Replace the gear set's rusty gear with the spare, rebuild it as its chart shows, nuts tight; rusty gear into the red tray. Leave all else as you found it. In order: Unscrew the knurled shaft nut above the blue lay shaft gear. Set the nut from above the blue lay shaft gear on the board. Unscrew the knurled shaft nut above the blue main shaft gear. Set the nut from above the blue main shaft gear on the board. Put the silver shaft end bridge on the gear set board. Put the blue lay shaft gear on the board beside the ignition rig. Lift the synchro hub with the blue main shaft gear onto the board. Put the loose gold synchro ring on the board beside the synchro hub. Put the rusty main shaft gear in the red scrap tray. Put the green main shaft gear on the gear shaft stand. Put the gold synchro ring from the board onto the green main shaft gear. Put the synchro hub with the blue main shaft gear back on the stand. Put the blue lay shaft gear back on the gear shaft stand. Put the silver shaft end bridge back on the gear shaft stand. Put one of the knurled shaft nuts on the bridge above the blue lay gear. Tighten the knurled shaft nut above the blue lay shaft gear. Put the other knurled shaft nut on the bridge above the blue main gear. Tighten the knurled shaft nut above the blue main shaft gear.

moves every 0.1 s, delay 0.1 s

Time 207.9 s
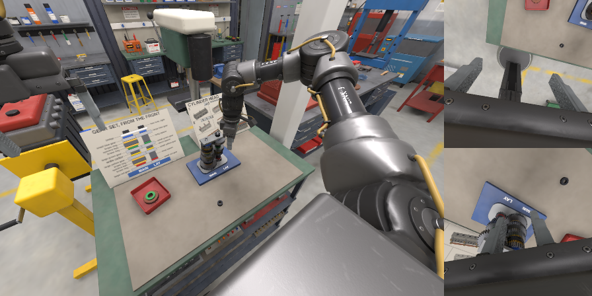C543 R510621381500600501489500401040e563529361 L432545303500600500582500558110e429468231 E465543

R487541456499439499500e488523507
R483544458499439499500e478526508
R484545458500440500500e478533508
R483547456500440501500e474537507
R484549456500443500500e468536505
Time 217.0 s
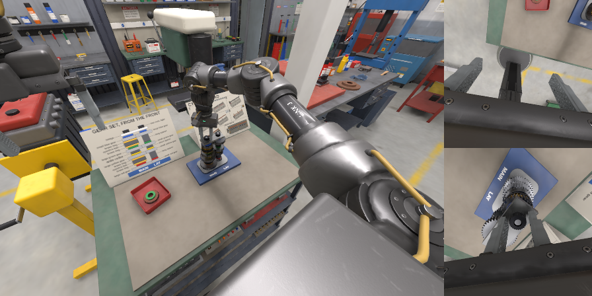C543 R482625400500600500400500510034e528543362 L432545303500600500582500558110e430468231 E465543

R500500500500439500500
R500499500500436500500
R499500500500436500500
R499499500500437500500
R500499499500436500500
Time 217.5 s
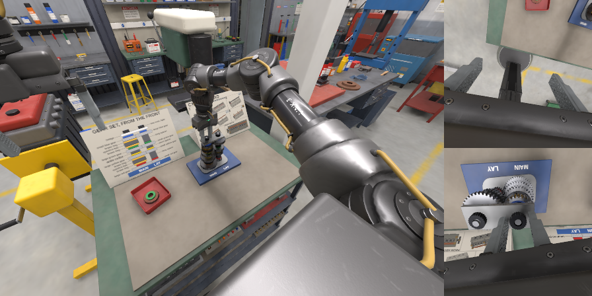C543 R482625400500600500436500423034e527537361 L432545303500600500582500558110e430468231 E465543

R500499500500436501500e501497500
R500500500500437500500e502503501
R501500500500438500500e501503501
R500500500500437500500
R500500500500436500500e500500500
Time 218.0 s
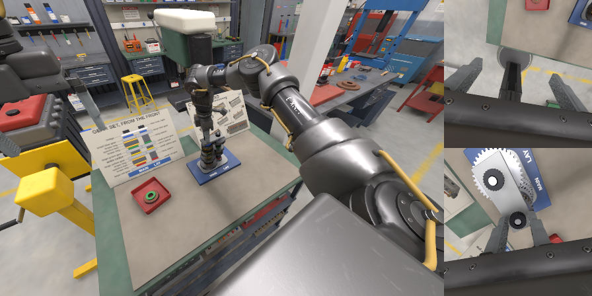C543 R482625400500600500542500409034e527536360 L432545303500600500582500558110e430468231 E465543

R499499499500437500500e501501500
R500500499500437500500e502503501
R500500500500436500500
R500500501500436500500e500500500
R500499500500436500500
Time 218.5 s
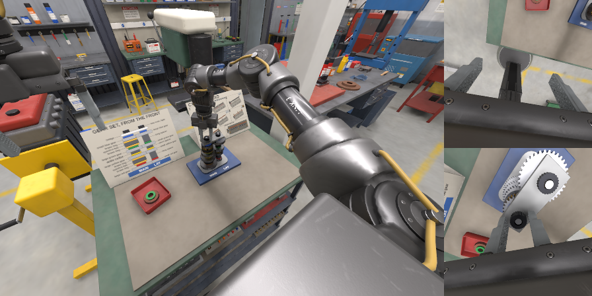C543 R482625400500600500600500498034e527536360 L432545303500600500582500558110e430468231 E465543

R501500500500436500500e502499500
R500499500500436500500e502500500
R500500500500436500500e502504501
R500499500500436500500e501500500
R500500500500436500500e501500500
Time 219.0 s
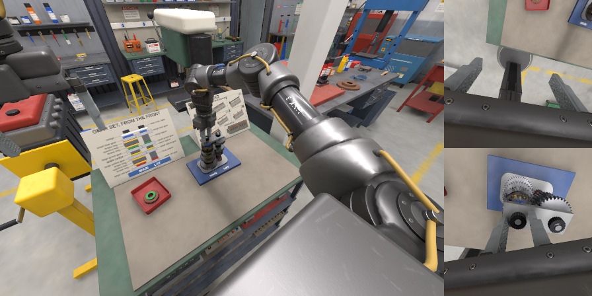C543 R482625400500600500545500589034e527536360 L432545303500600500582500558110e430468231 E465543

R499499500500437500500e500500500
R500500499500436500500e500502501
R500500499500436500500
R500500500499441500500
R500499500499461500500
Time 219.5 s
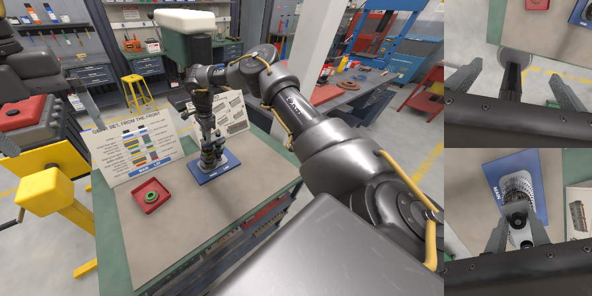C543 R482625400500600500439500579034e527535360 L432546303500600500582500558110e430468231 E465543

hold
hold
hold
R500500500500500500466
hold
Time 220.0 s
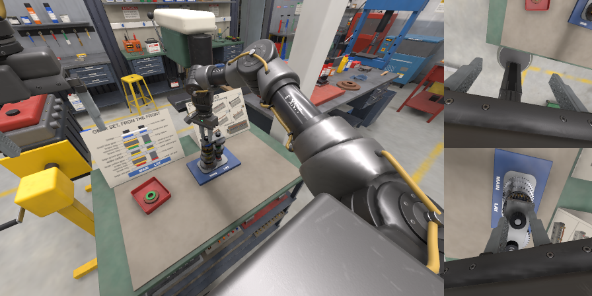C543 R482625400500600500416500554034e526533360 L432546303500600500582500558110e430468231 E465543

hold
hold
R500500500500504500500
R500500500500525500500
R500500500501548500500
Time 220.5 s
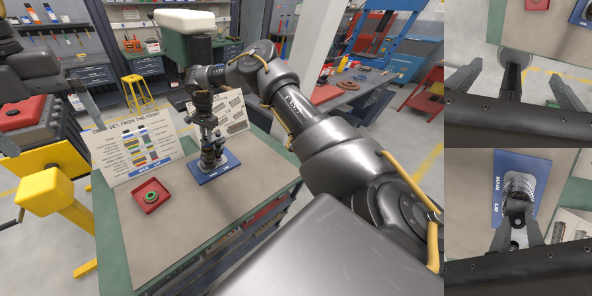C543 R482625400500600500418500558024e526534360 L432546303500600500582500558110e430468231 E465543

R500500500501561500500
R500500500500563500500
R499500500500563500500
R499500500501563500500e503508502
R499500500500563500500e501501500
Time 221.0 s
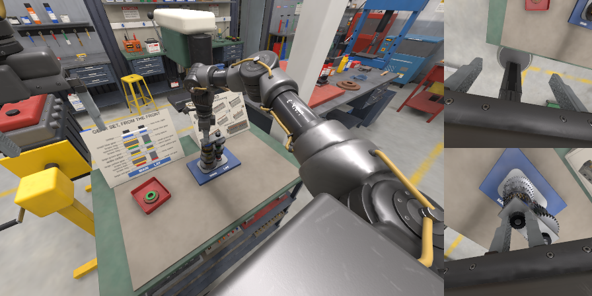C543 R482625400500600500511500599024e527539361 L432546303500600500582500558110e430468231 E465543

R500500500500564500500e500500500
R500500500500564500500e500499500
R500500500500564500500e500499500
R500500500500564500500e499500500
R500500500500565500500e499500500
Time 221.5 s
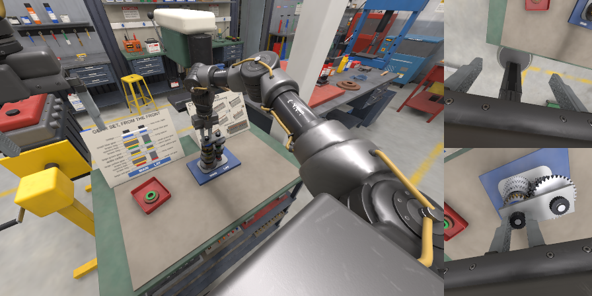C543 R482625400500600500594500534024e528539361 L432545303500600500582500558110e430468231 E465543

R500500500500565500500e499500500
R500500500500564500500e499500500
R500500500500563500500e499501500
R500500500500563500500e499501500
R500500500500564500500e499501500
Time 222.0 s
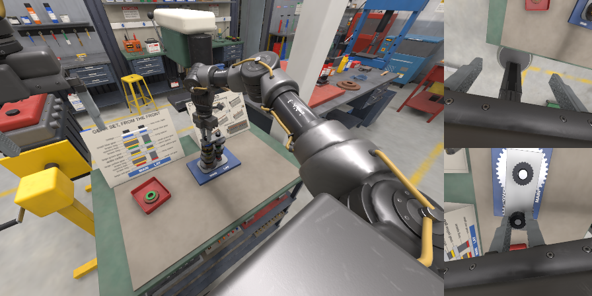C543 R482625400500600500571500430024e528540361 L432545303500600500582500558110e430468231 E465543

R500500500500564500500e499500500
R500500500500565500500e500500500
R500500500500564500500e500501500
R500500500500564500500e501501500
R500500500500563500500e501500500
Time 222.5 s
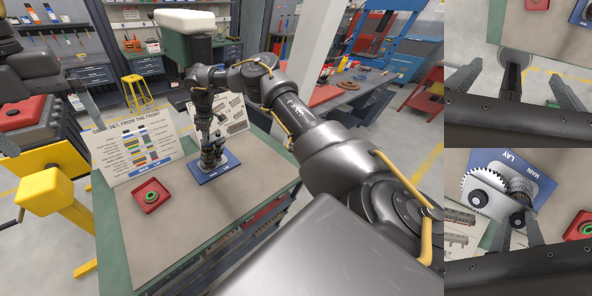C543 R482625400500600500468500405024e528540361 L432546303500600500582500558110e430468231 E465543

R500500500500564500500e500501500
R500500500500564500500e500501500
R500500500500564501500
R500500500500560501510e503506502
R500500500500539500500
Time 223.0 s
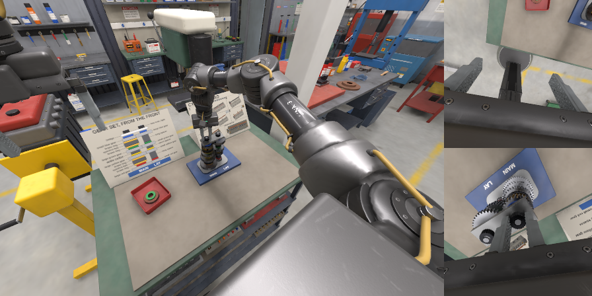C543 R482625400500600500401500487024e528541362 L432546303500600500582500558110e430468231 E465543

R500500500500516500500
hold
R500500499500496501500
R500500499500475500500
R500500500500452500500
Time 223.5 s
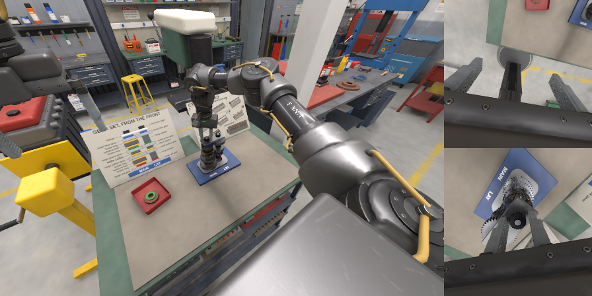C543 R482626400500600500400500507034e528543362 L432546303500600500582500558110e430468231 E465543

R499499500500439500500e498487497
R500499500500436500500
R500499499500436500500
R500500499500437500500
R500500500500437500500e500496499
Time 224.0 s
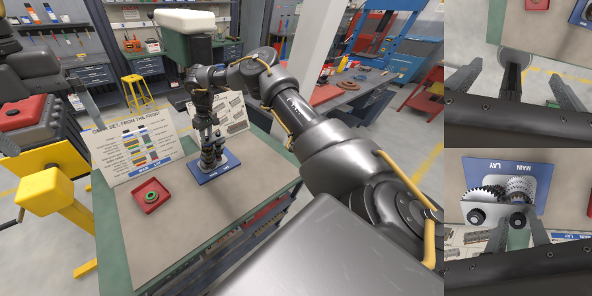C543 R482625400500600500446500416034e527537361 L432545303500600500582500558110e430468231 E465543

R500500500500436500500
R500500500500436500500e500500500
R500500500500436500500e500501500
R500500500500437500500e501501500
R500499500500436500500e500501500
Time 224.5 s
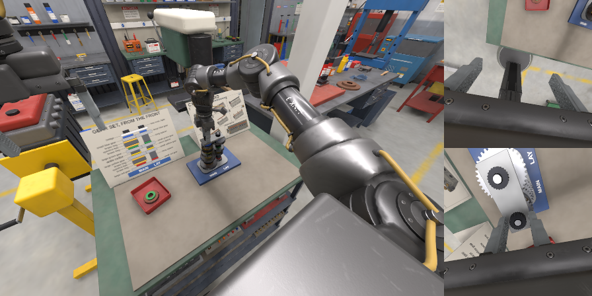C543 R482625400500600500552500414034e527536360 L432545303500600500582500558110e430468231 E465543

R500499500500436500500e501500500
R500500500500436500500e501500500
R500500500500437500500e501500500
R500500500500435500500e501500500
R500500500500437500500e501500500
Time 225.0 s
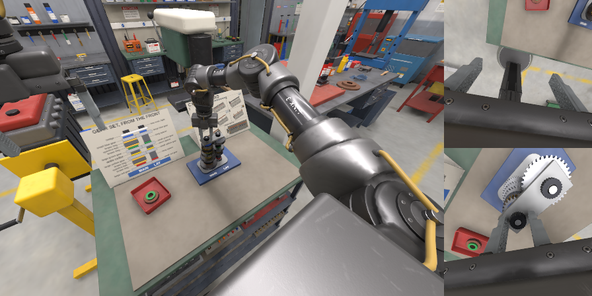C543 R482625400500600500600500510034e527536360 L432545303500600500582500558110e430468231 E465543

R500500499500436500500e501500500
R499500499500436500500e501500500
R500500500500437500500e501500500
R500500500500436500500e501500500
R500500500500437500500e501500500
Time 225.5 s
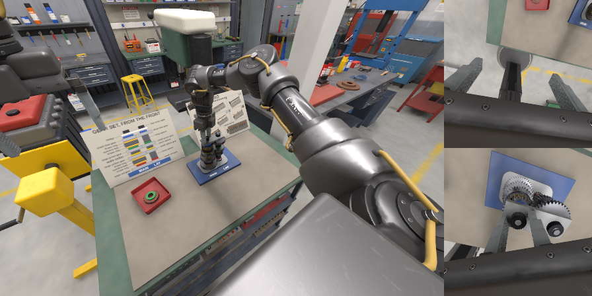C543 R482625400500600500535500594034e527536360 L432546303500600500582500558110e430468231 E465543

R500499500500436500500e501499500
R500500500500436500500e499500500
R500500500500436500500
R500500500500441500500
R500499500500461500500
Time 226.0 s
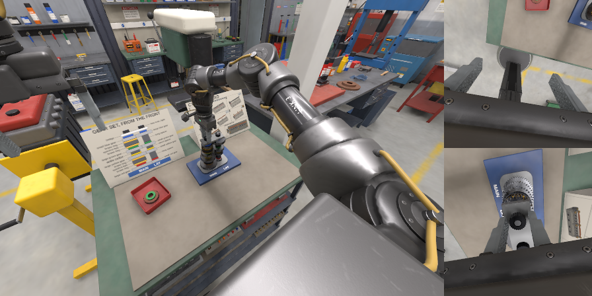C543 R482625400500600500431500572034e527535360 L432546303500600500582500558110e430468231 E465543

R500499499
hold
hold
R500500500500500500500
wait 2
R500500500500500500466
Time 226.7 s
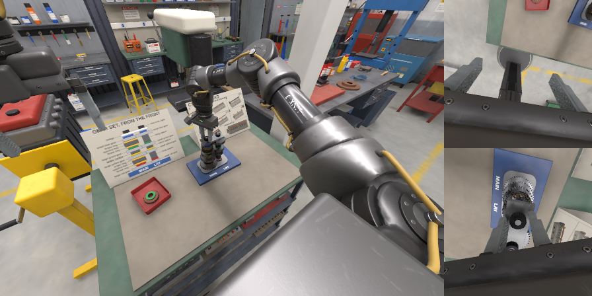C543 R482625400500600500416500554034e526533360 L432546303500600500582500558110e430468231 E465543

hold
hold
hold
hold
hold
R500500500500514500500
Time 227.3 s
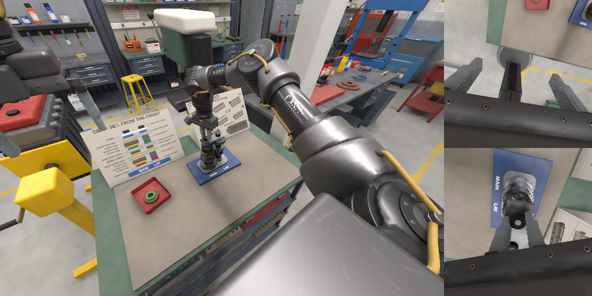C543 R482625400500600500416500554024e526533360 L432546303500600500582500558110e430468231 E465543

R500500500500537500500
R500500500500556500500
R500500500500562500500
R500500500500564500500
R500500500500564500500
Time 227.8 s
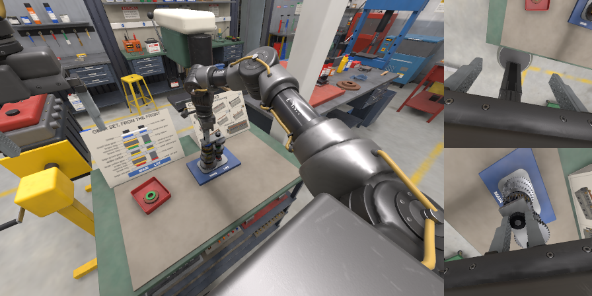C543 R482625400500600500477500597024e527537361 L432546303500600500582500558110e430468231 E465543

R500500500500564500500e502505501
R500500500500564500500e501500500
R500500500500563500500e500500500
R500500500500564500500e500500500
R500500500500564500500e500500500
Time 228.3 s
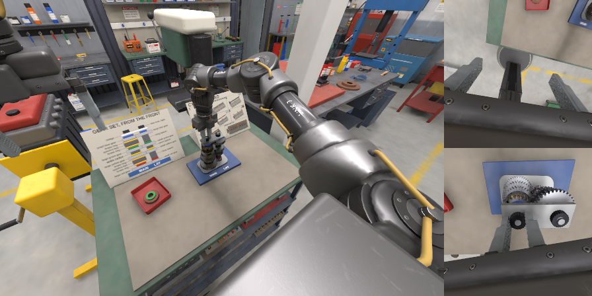C543 R482625400500600500578500563024e527540361 L432545303500600500582500558110e430468231 E465543

R500500500500564500500e500500500
R500500500500565500500e500500500
R500500500500564500500e500501500
R500500500500563500500e500500500
R500500500500563500500e500500500
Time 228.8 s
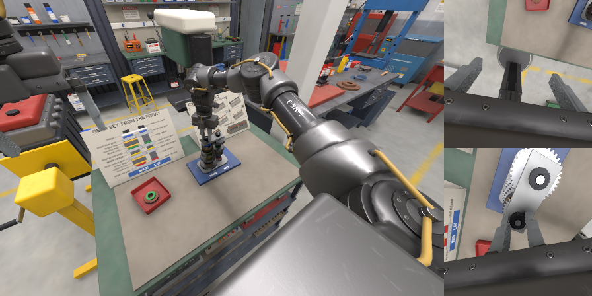C543 R482625400500600500590500457024e528540361 L432545303500600500582500558110e430468231 E465543

R500500500500563500500e499500500
R500500500500564500500e499500500
R500500500500563500500e499500500
R500500500500563500500e500500500
R500500500500564500500e500501500
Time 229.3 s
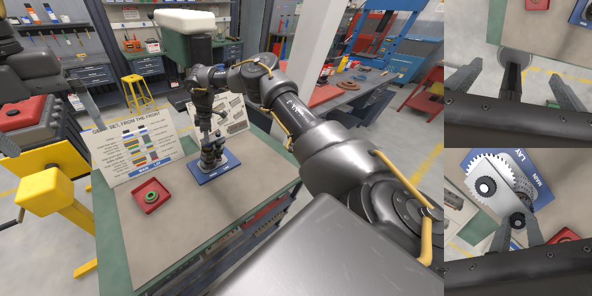C543 R482626400500600500501500400024e528540361 L432546303500600500582500558110e430468231 E465543

R500500500500565500500e500500500
R500500500500564500500e500500500
R500500500500564500500e500500500
R500500500500564500500e500502500
R500500500500564500500
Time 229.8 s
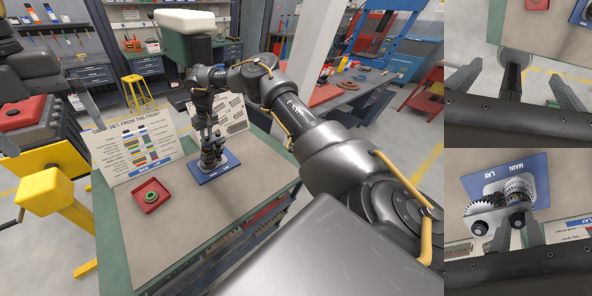C543 R482626400500600500410500456024e528540361 L432546303500600500582500558110e430468231 E465543

R500500500500550500510
R500500500500527500500
hold
hold
R500500499500486500500
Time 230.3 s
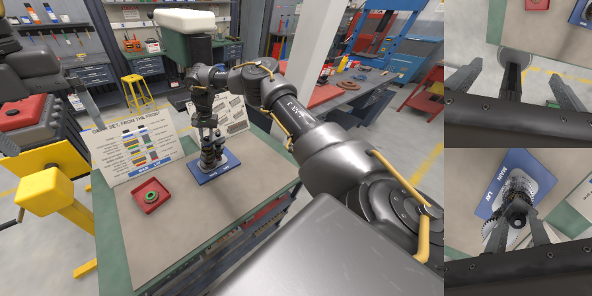C543 R482625400500600500401500512034e528543362 L432545303500600500582500558110e430468231 E465543

R500500499500462500500
R500499500500444500500e498488498
R500499500500437500500
R500499499500437500500
R500500499500436500500
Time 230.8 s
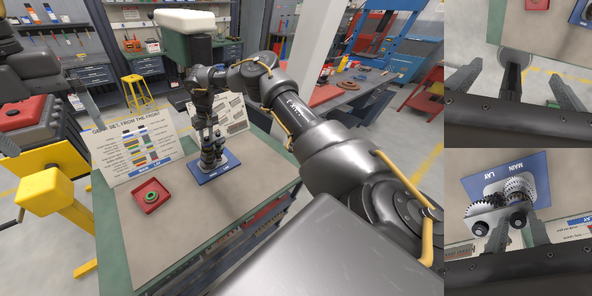C543 R482626400500600500421500439034e527539361 L432546303500600500582500558110e430468231 E465543

R500500500500436500500
R500499500500437500500e498497499
R500499500500437500500
R500500500500437500500e500501500
R500500500500436500500e499501500
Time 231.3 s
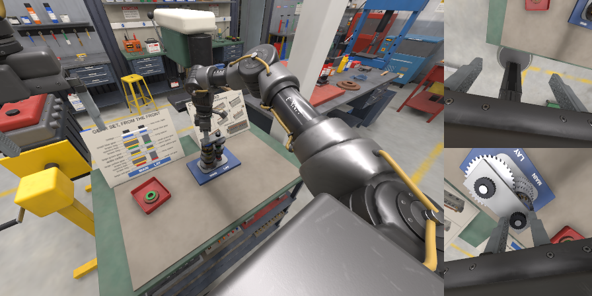C543 R482625400500600500521500402034e527536360 L432545303500600500582500558110e430468231 E465543

R500500500500436500500e502504501
R500500500500437500500
R500500500500437500500e501500500
R500500499500436500500e501500500
R500500499500436500500e501500500
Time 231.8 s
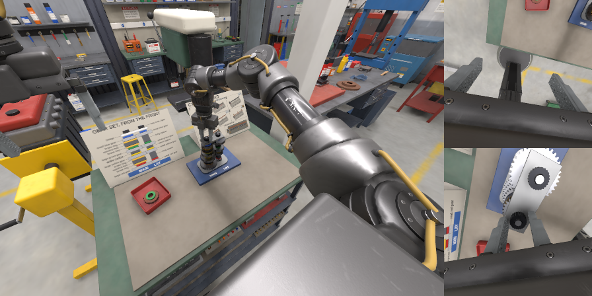C543 R482626400500600500597500475034e526536360 L432546303500600500582500558110e430468231 E465543

R500500500500435500500e501500500
R500499500500436500500e500500500
R500500500500436500500e501500500
R500500500500436500500e501500500
R500500500500436500500e501500500
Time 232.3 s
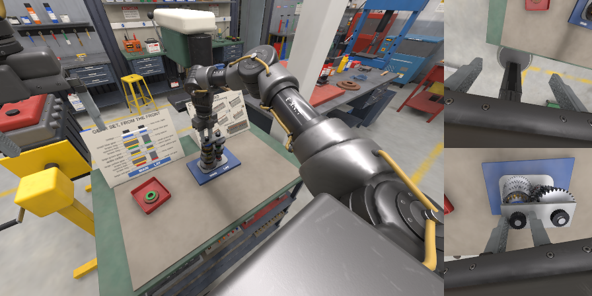C543 R482626400500600500563500578034e527536360 L432546303500600500582500558110e430468231 E465543

R500500500500437500500e501500500
R500500500500437500500e500499500
R500499500500437500500e500499500
R500500499499436500500
R500500499499436500500
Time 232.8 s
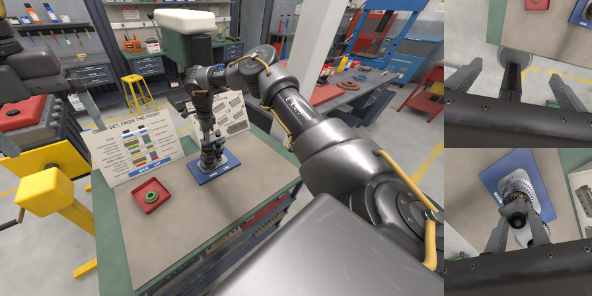C543 R482626400500600500458500591034e527536360 L432546303500600500582500558110e430468231 E465543

R500499500500450500500
R500499500500473500500
hold
hold
hold
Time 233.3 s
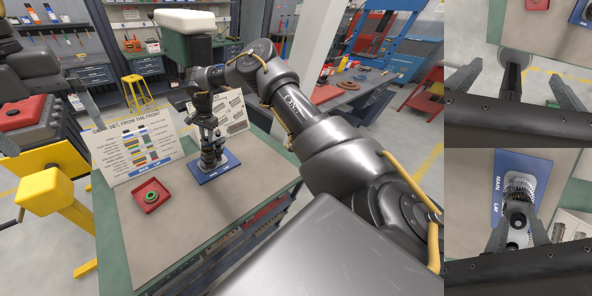C543 R482626400500600500416501554034e525533359 L432545303500600500582500558110e430468231 E465543

hold
R500500500500500500466
hold
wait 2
R500499499500504500500
R500499500500525500500
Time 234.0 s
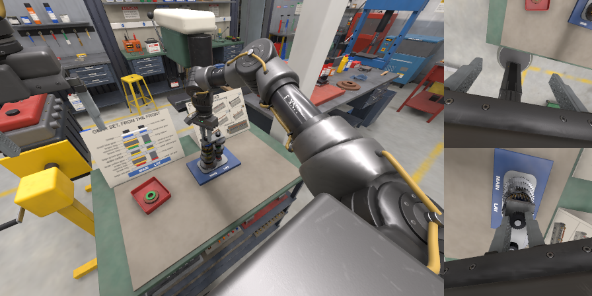C543 R482626400500600500416501554024e525533359 L432545303500600500582500558110e430468231 E465543

R499499500501548501500
R499500500501562500500
R499500500500564500500
R499500500500563500500
R499500500500564500500
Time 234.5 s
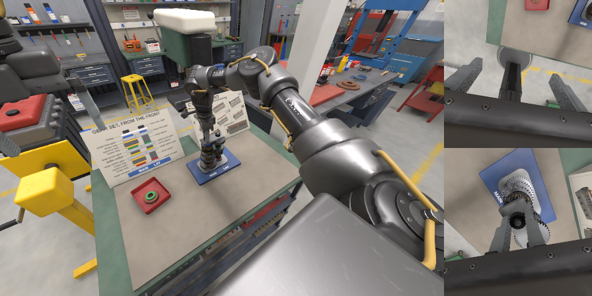C543 R482626400500600500477500597024e526538361 L432545303500600500582500558110e430468231 E465543

R500500500500563500500e504506502
R500500500501564500500e503501501
R500500500501564500500e501498500
R499500500500564500500e501501500
R499500500500564500500e500501500
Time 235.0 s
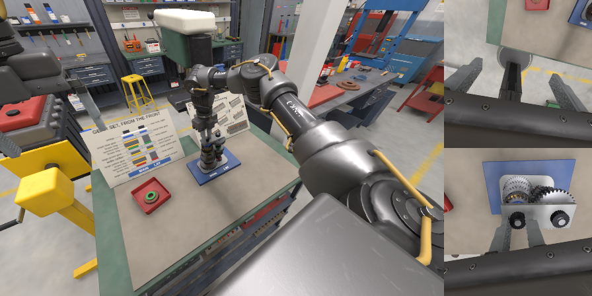C543 R482626400500600500578500563024e528541361 L432546303500600500582500558110e430468231 E465543

R500500500500563500500e500499500
R500500500500564500500e501498500
R500500500500565500500e500499500
R500500500500563500500e500500500
R500500500500563500500e499501500
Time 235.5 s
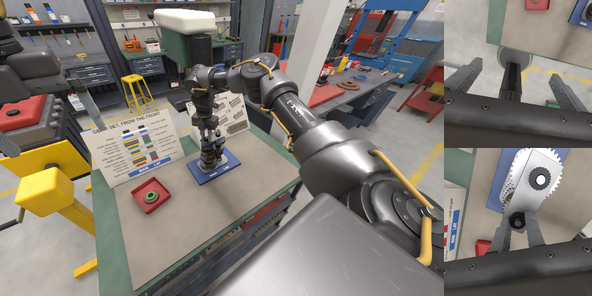C543 R482626400500600500590500457024e528541361 L432546303500600500582500558110e430468231 E465543

R500500500500564500500e500500500
R500500500500565500500e499500500
R500500500500565500500e499500500
R500500500500563500500e499501500
R500500500500563500500e500501500
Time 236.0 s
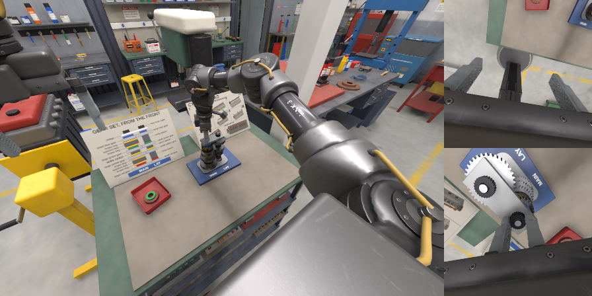C543 R482626400500600500500500400024e528541362 L432546303500600500582500558110e430468231 E465543

R500500500500564500500e499501500
R500500500500565500500e499501500
R500500500500564500500e500501500
R500500500500564500500e500501500
R500499499500560500510
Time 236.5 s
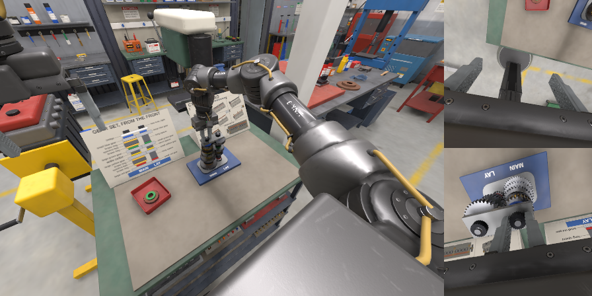C543 R482626400500600500410500456024e528541362 L432546303500600500582500558110e430468231 E465543

R500499499500539500500
hold
R500500499500503500500
R500500499500496500500
R500500500500477500500
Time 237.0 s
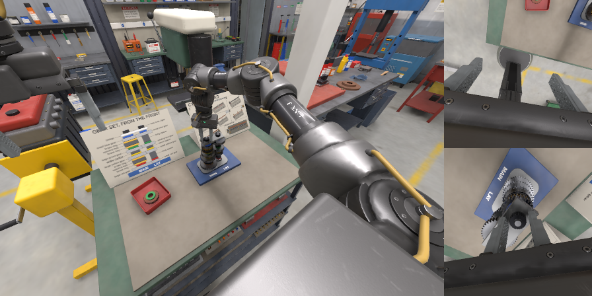C543 R482626400500600500401500512034e528543362 L432546303500600500582500558110e430468231 E465543

R500500501500455500500
R500500500500443500500e499488498
R500499500500441500500
R500499499500441500500
R500499499500441500500
